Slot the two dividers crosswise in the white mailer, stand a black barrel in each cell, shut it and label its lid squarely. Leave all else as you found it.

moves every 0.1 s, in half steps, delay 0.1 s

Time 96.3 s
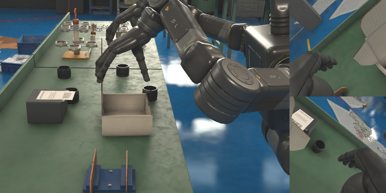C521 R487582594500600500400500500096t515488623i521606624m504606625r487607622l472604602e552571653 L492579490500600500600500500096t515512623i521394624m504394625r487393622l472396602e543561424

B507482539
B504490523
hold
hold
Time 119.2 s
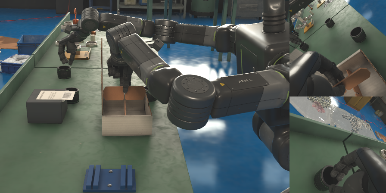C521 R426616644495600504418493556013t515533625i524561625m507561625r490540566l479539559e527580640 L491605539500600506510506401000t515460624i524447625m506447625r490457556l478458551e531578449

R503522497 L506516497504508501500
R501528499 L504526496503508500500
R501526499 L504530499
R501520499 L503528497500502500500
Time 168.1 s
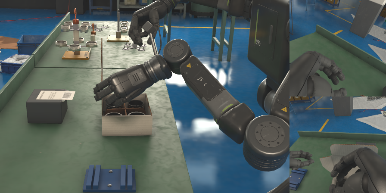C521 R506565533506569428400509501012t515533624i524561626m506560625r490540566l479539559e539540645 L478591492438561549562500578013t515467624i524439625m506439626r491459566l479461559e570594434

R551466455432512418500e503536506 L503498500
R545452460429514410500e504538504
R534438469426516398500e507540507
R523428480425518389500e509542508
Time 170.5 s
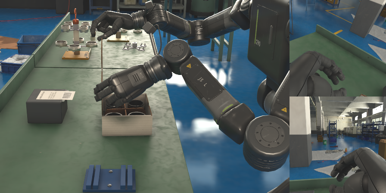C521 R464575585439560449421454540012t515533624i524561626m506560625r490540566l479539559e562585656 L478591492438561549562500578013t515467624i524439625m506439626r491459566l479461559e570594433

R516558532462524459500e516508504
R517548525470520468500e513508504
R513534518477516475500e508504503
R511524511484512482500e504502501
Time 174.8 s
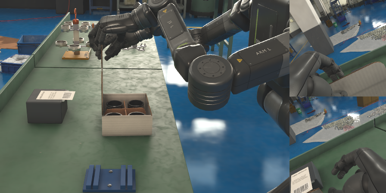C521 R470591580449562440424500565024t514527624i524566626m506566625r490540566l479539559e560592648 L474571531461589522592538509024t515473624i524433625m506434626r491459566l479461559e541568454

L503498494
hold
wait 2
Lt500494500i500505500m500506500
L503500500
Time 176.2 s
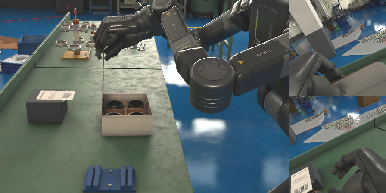C521 R470591580449562440424500565024t514527624i524566626m506566625r490540566l479539559e560592648 L476571531455587521589544509001t515463625i525445627m506447626r491459566l479461559e542570453

L528512500497500540500t501488495i498507496m500505496r499500497l500500497
L528514500497500540500t501485495i498508497m499507497l501500497e523534483
L525518500497500540500t501487495r500500497
L523522500496500538500t501488496m499507497r500500497l501499498
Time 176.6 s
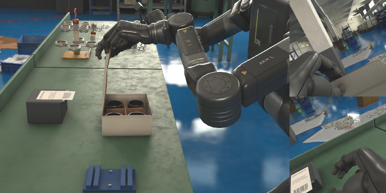C521 R470591580449562440424500565024t514527624i524566626m506566625r490540566l479539559e560592648 L480572531434572519574566508000t515461624i524445626m507447625r490460564l479461557e547577449

L521530498496500538500i498510496l500500498
L518536499496500538500m500508496r500500497l500500498
L516542499494500537500t500490497r500500497l500500498e528540494
L510548499494500537500e525536497
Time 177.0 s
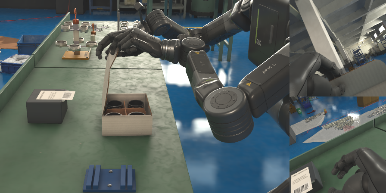C521 R470590580449561440424500565024t514527624i524566626m506566625r490540566l479539559e560592648 L485574532415550518552585506000t516459623i525444626m506446626r490460561l479460555e552586447

L506554497494500537500t500492497i497511496m499510495r500499497l500499498e525536500
L504552499496500535500e521534504
L504542499496500530500t501490496i498507497l500499498e516524507
L503532497497500523500
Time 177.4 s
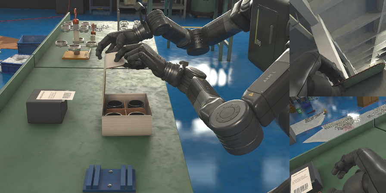C521 R470590580449562440424500565024t514527624i524566626m506566625r490540566l479539559e560593648 L487581532405526517527596503000t515461624i524448625m507447625r490459557l478459552e557593447

L500520497t501487495i499504498m499508496r500499499l500499499
hold
hold
Lr499499499
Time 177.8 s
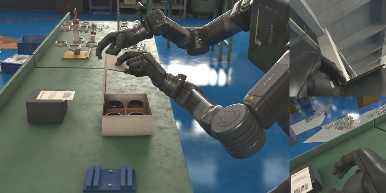C521 R470590580449562440424500565024t514527624i524566626m506566625r490540566l479539559e560592648 L487584532403516517516599502000t515461624i524447625m507446625r490458556l478458551e558595448

L497506497t501491497i499504499m499507497
R503500492 L497498497500500492500t500497499i500501500m499502499r500499500
R504502484 L497488497501500484500t500501500i500499500m500499500r501501500
R506504480 L497478497503500480500t500501500
R507504479 L497472497503500477500t500502500i500498500m500498500
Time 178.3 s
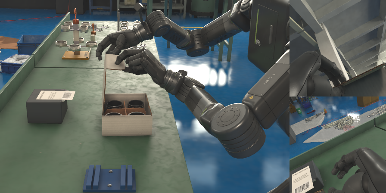C521 R470591578449562440424500565024t514527624i524566626m506566625r490540566l479539559e560593647 L487583532404522517523597503002t515462624i524446625m507444625r490458556l478458551e558594447

R506502477 L497470497501500476500t500503500i500498500m500498500
R504502476 L494470497501500476500t500506500i500494500m500493500r500500502l500501501
R504502476 L493470496501500476500t500509500i500489499m500489499r499501505e482472499
R504502476501498501500 L497468494503500477500i499489499m499492500l501502505e480470497
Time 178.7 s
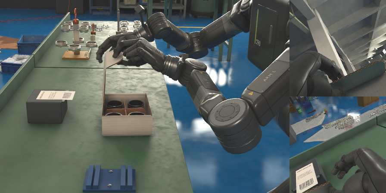C521 R471592574449562440424500565024t514527624i524566626m506566625r490540566l479539559e558595644 L486578532409538517539592504011t515466624i524441625m507440625r491459557l478459551e556591447

R504502479 L518458487503500480500i499494500l501501504e486472492
R504502482500500500500 L535452476504498482500i500499501r500500502l500500504e494476486
R504500482 L530468456514494480500i500501501r500500502l500501504e508486475
R504500482 L511494438523490480500r500500502l500501504e525498463
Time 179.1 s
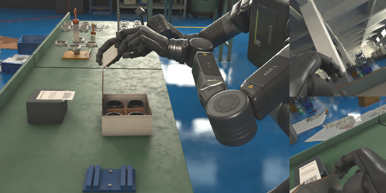C521 R471593569449562440424500565024t514527624i524566626m506566625r490540566l479539559e557597641 L490570528416550518552585507024t515472624i524433625m506433625r490459562l478460556e553585445

R503502486 L495514428528488480500r500500502l501501503e535506459
L488518429530488481500r500500502e535506462
L486522435531488480500r500500502e531506466
L486520443530488481500r500500502e527506473
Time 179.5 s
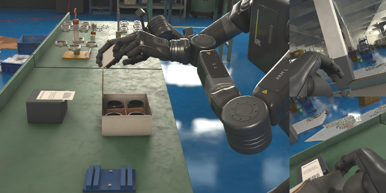C521 R472593567449562440424500565024t514527624i524566626m506566625r490540566l479539559e556598639 L489573514422558523563573529024t515472624i524433625m506433625r490459564l479461559e559585437

L486520449528486480500e521506482
L484522453530486479500e520504486
L483522460531486480500
L484522465530486481500
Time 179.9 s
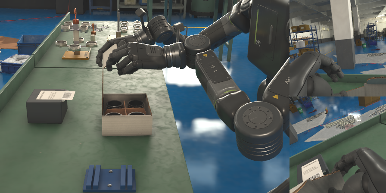C521 R472593567449562440424500565024t514527624i524566626m506566625r490540566l479539559e556598639 L486578504429564529569554549024t515472624i524433625m506433625r490460566l479461560e564586432

L484524470530486481500
L486524475530488481500
L487524479531488483500
L489524480531486483500
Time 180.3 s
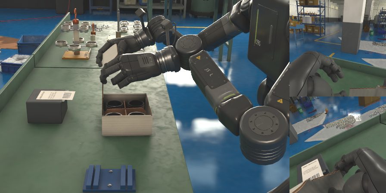C521 R472593567449562440424500565024t514527624i524566626m506566625r490540566l479539559e556598639 L482584498435566538569532565024t515472624i524433625m506433625r490460566l479461560e567589432

L490524484530486484500e503510506
L490522490531486486500e503510506
L492522503527488487500
L494520520521492490500
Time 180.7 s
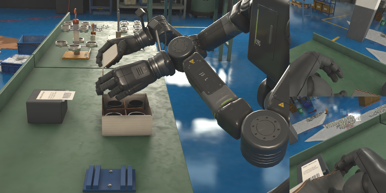C521 R472593567449562440424500565024t514527624i524566626m506566625r490540566l479539559e556598639 L480589496438563546564508576024t515472624i524433625m506433625r490460566l479461560e568591433

L494516534513496496500
L496510544504498499500
L497508542
L499504538
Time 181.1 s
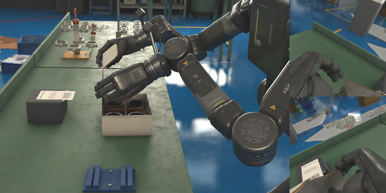C521 R472593567449562440424500565024t514527624i524566626m506566625r490540566l479539559e556598639 L478593503438562549562500578024t515472624i524433625m506433625r490460566l479461560e565595439

L500502523
hold
Lm500501500
hold
hold
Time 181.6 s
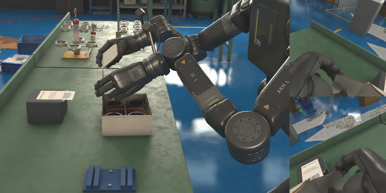C521 R472593567449562440424500565024t514527624i524566626m506566625r490540566l479539559e556598639 L478593507438562549562500579024t515472624i524433625m506433625r490460566l479461560e563597444

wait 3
L503496503
hold
L503498500
Lm500501499
Rt501505500i500494500m500495500 Lt500496501i500505500m500506500
R503498500 Lt500496500m500501500
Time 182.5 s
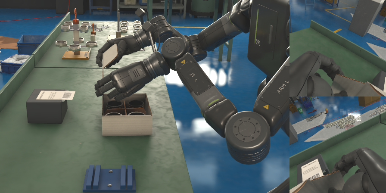C521 R472593567449562440424500565024t514527624i524566626m506566625r490540566l479539559e556598639 L478593507438562549562500578024t515472624i524433625m506433625r490460566l479461560e563597444

R503500500i500494500m500495500 L503500500t500496500i500506500m500499500
Rt500504500i500494499m500494499 Lt500495500i500506500e499496496
Ri500494499m500494499 Li500506500m500499500
Rt500503500i500494500m500500499 Lt500496500i500506500
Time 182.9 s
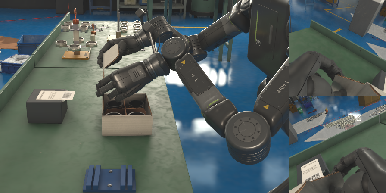C521 R472594567449562440424500565013t515533624i524559626m506561626r490540566l479539559e556598639 L478594507438562549562500578016t515468624i524440626m506434625r490460566l479461560e563596444

Rt500499500m500501500 Lt500495500i500506500
Ri500496500 Lt500495500i500501500
R504498499501502501500t501508498i499497499m500495499 L504498501500498500500t501494498i499505498m500503499
R511496497501508501500t502522492i498491495m499489495r500500497l500501498 L510496504499492501500t503480492i497511495m499510496r500500498l500499498
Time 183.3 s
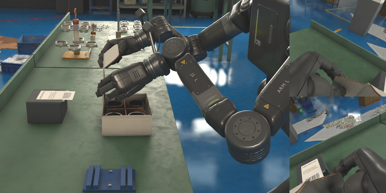C521 R472594567449562440424500565010t515533624i524554626m506561625r490540566l479539559e556598639 L478594507438562549562500578010t515464625i524444626m506434625r490460566l479461560e563596443

R516496496501514501500t504534484i496486492m499484492l500500497 L514496506497486503500t504469484i496518492m499516493r500500497l501500497
R514496494503518503500t505534483i497486493m499483491e491508480 L514496506497482503500t505466481i496518491m499515493l501500497
R513498496503520503500r500500497l501500498e489508475 L511496506499480501500i495516493r500500497l501500497
R511496494501522501500i496487494l501501498e487512470 L511496506499480501500r500500497
